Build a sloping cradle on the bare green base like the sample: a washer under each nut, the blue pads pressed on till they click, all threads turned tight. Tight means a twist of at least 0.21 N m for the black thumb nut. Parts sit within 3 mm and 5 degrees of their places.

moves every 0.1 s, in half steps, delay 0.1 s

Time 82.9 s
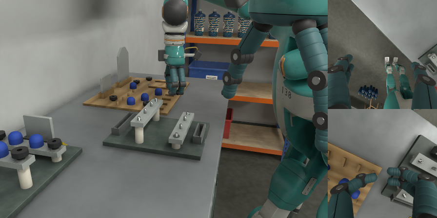C521 R506559453500600499521499402019t500481630i512517631m488517630e520475522 L531520323500600500458500591126t500575645i512426647m488426647e603459307

R446502607502566499500
R441502601500564500500
R441506596501560502500
R443510591503556501500
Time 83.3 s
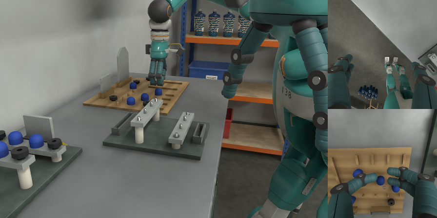C521 R495559476500600499471499404019t500481630i512517631m488517630e533478537 L531520323500600500458500591126t500575645i512426647m488426647e603459306

R451518576503544501500
R462524559501528502500
R475528539500514500500
R487528520
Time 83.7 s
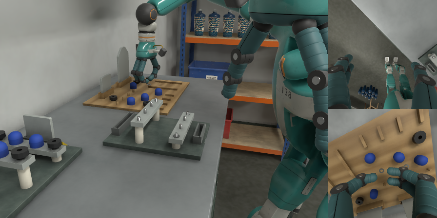C521 R484563493500600500441500419019t500481630i512517631m488517630e537479540 L531520323500600500458500591126t500575645i512426647m488426647e603459307

R496518506
hold
R500500500
hold
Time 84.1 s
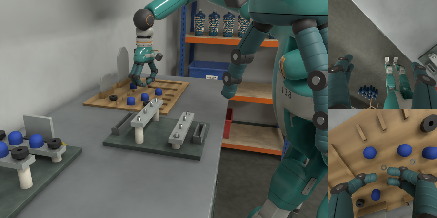C521 R482567496500600500440500420019t500481630i512517631m488517630e536480540 L531520323500600500458500591126t500575645i512426647m488426647e603459307

R500502500
R499506498
R501508497
R501510497
R498512496501500502500
